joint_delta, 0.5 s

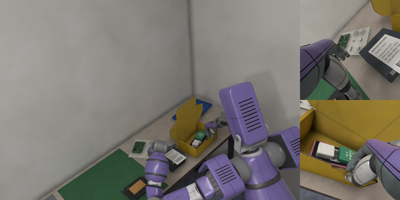R joints 76 24 -36 115 30 -100 36, 544 -79 71, 1 1 -100, 98 20 1, 0, tips 14 39 123, 20 52 123, 4 55 126, -13 58 122. L joints 60 60 -8 124 55 -92 33, 492 310 115, 0 0 -100, -100 0 0, 96, tips 15 12 123, 21 -106 124, 4 -106 125, -13 -107 122. Torso joints 346. Base. Camera -607 688 1291, 79 -28 -55, -41 -90 -13

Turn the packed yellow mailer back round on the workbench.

R526426419514369356710500t505519492i500497499m500491496r501493497 L502500500500501499500500 T499 B500500500
